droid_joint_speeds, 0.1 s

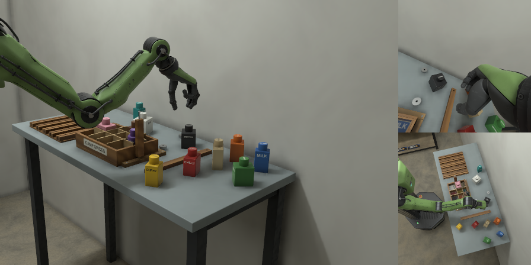R joints 44 -2 89 -95 -3, 662 -137 190, 1 -1 -100, 100 7 1, 41, tips 15 19 124, 24 75 126, 6 74 126, -10 40 66. Torso joints 754. Base. Camera 11 -1364 557, 48 82 -32, 87 -50 4

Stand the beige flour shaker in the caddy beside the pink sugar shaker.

[0.00, 0.00, 0.00, 0.00, 0.00, 0.58, 0.000, 0.000, 0.000, 0.000, 0.000, 0.000, 0.000, 0.000, 0.000, 0.000, 0.000, 0.000, 0.000, 0.156, -0.002, -0.26]
